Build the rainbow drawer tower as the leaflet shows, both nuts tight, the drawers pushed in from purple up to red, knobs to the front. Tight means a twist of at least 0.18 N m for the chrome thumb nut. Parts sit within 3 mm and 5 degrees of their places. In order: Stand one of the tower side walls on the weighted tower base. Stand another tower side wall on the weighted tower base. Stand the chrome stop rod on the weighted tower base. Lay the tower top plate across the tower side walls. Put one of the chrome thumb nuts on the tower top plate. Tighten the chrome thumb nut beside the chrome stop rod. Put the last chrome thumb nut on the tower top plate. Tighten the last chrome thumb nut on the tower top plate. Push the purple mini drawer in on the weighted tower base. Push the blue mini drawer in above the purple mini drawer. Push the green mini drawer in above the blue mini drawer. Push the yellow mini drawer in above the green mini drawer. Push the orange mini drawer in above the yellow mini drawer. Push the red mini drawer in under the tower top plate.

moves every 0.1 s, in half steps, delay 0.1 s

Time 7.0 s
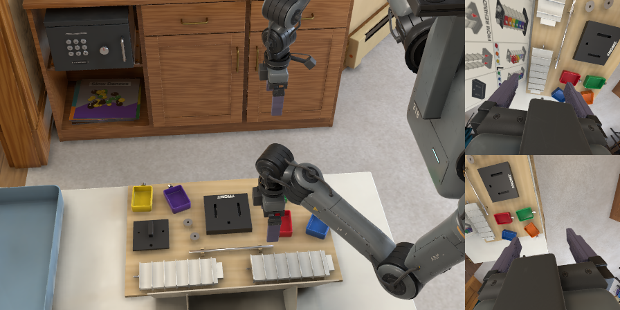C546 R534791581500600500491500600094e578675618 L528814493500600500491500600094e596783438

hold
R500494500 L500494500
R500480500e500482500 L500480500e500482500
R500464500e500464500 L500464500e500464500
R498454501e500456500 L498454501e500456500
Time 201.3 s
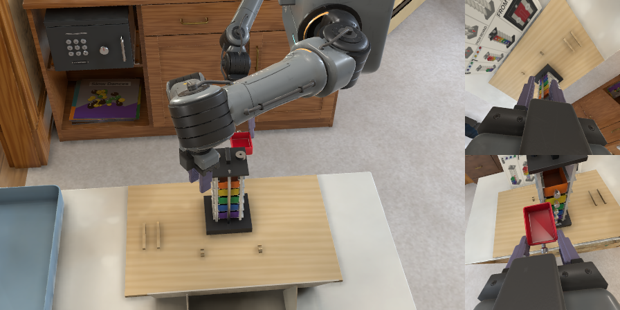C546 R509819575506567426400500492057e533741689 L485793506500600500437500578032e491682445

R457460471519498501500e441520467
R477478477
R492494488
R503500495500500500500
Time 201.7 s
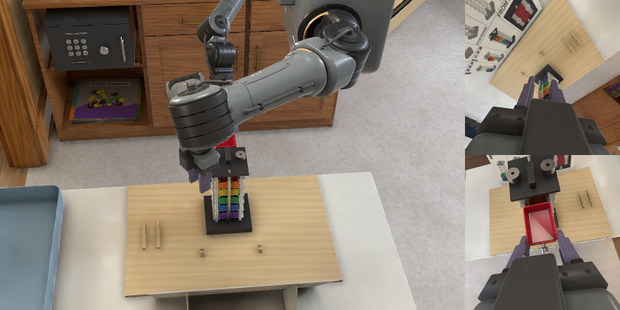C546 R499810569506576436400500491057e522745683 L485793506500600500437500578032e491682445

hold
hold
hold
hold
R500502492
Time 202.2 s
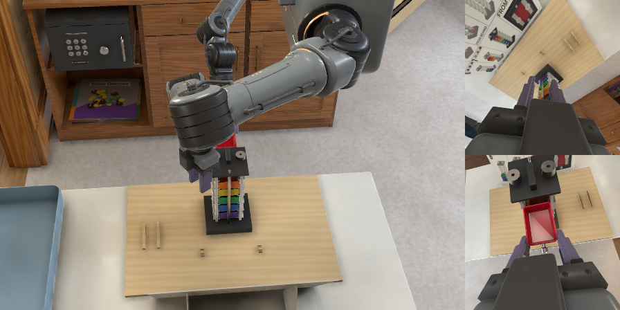C546 R500810569506576436400500491057e522745683 L485793506500600500437500578032e491682445

R499502482
R501502473
R504500470
R504500462
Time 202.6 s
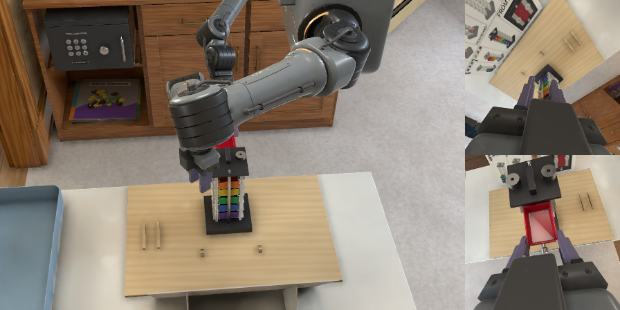C546 R500811564506576436400500491057e521749679 L485793506500600500437500578032e491682445

R504500453
R504500449
R506500453
R502500470
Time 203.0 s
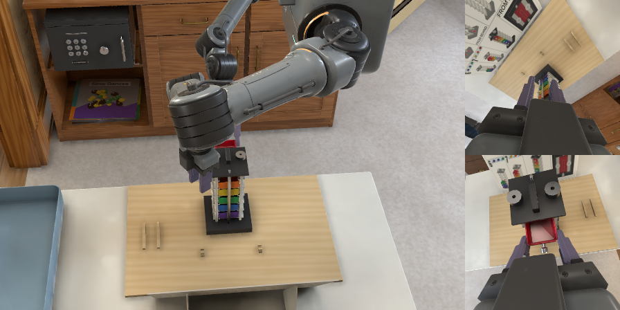C546 R501811554506576436400500491057e519755670 L485793506500600500437500578032e491682445

hold
hold
R502500501
R502500499500500500511
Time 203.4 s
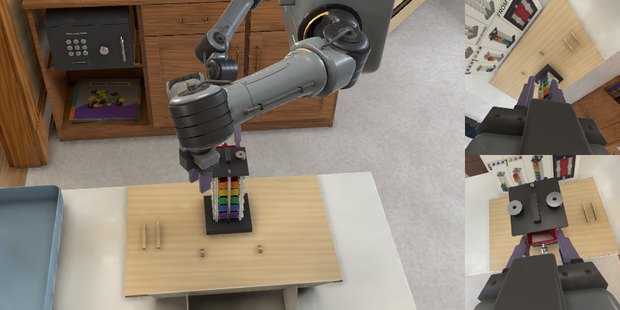C546 R501811552506576436400500491057e518756669 L485793506500600500437500578032e491682445

hold
hold
hold
hold
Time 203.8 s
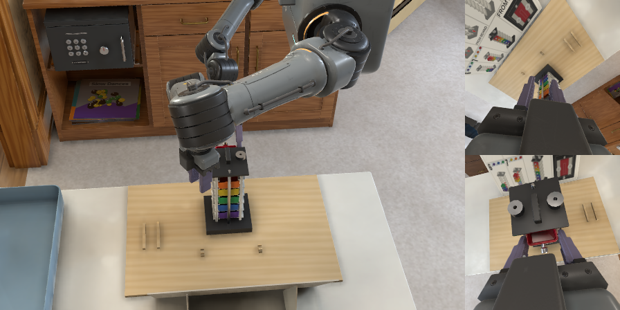C546 R501811552506576436400500491068e518756669 L485793506500600500437500578032e491682445

hold
R499502504
R497510528
R494518547502498499500
R496512537 L501500502
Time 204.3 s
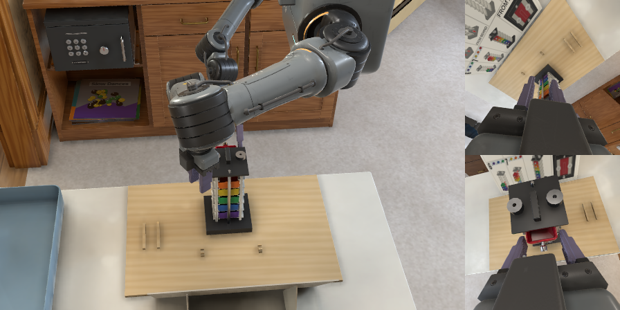C546 R501812556506577436400500491068e520753673 L485793506500600500437500578032e491682445

R497504511
hold
R500500500500500500466
hold
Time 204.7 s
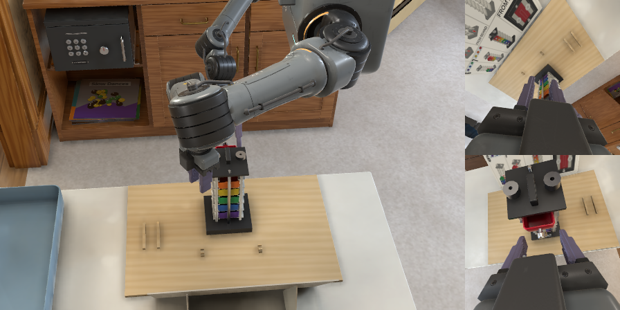C546 R500814559506577436400500490068e520753674 L485793506500600500437500578032e491681445

hold
hold
hold
hold
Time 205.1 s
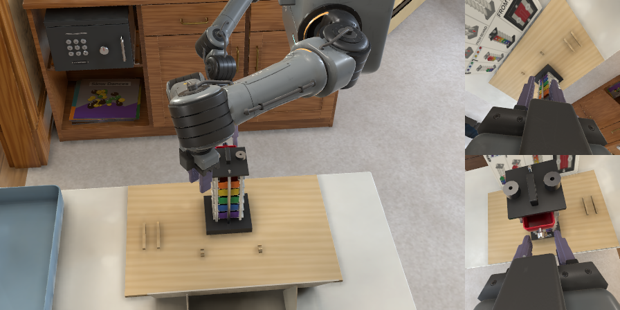C546 R500813559506577436400500490039e520753674 L485793506500600500437500578032e491681445

R501500496
R504500476
R505500459
R504500462
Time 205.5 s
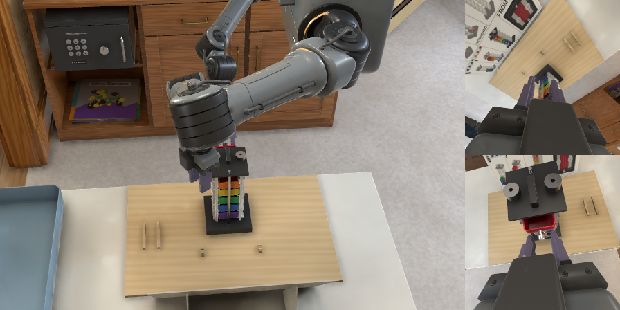C546 R501813555506577436400500490034e519755670 L485793506500600500437500578032e491681445

R502500477
R501500489
hold
hold
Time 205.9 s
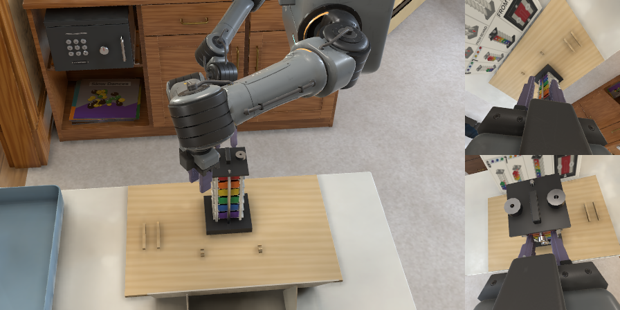C546 R501813551506577436400500490034e518757667 L485793506500600500437500578032e491681445

hold
R496498545
R492494590
R490486607
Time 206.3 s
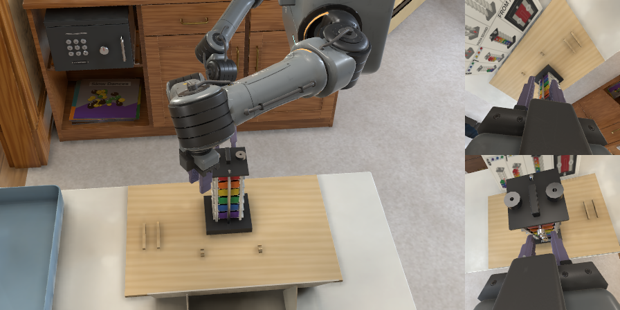C546 R500813560506577437400500490034e520752675 L485793506500600500437500578032e491681445

R490478592
R494484554
hold
R501500498
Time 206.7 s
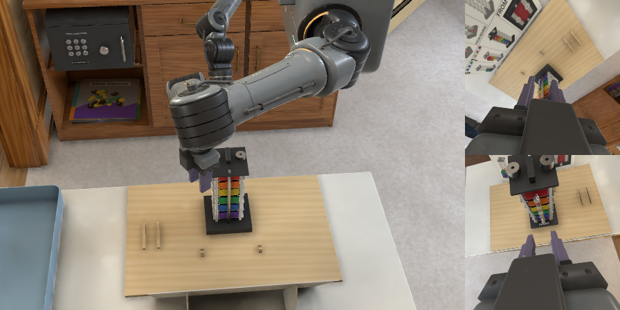C546 R499810573506577436400500490034e523742686 L485793506500600500437500578032e491682445

hold
hold
hold
hold
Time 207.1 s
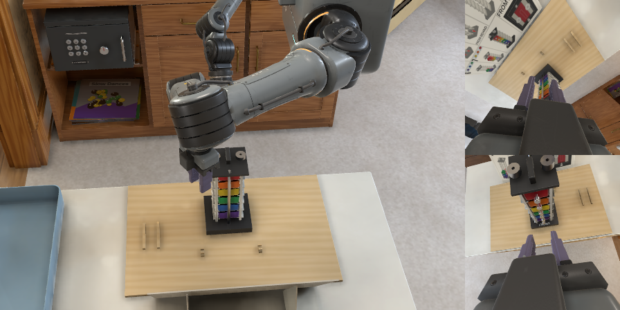C546 R499810573506577436400500490034e523742685 L485793506500600500437500578032e491681445

hold
hold
hold
hold
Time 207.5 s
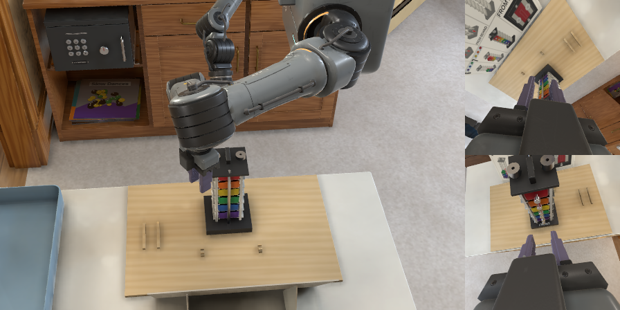C546 R499810573506577436400500490034e523742685 L485793506500600500437500578032e491681445

hold
hold
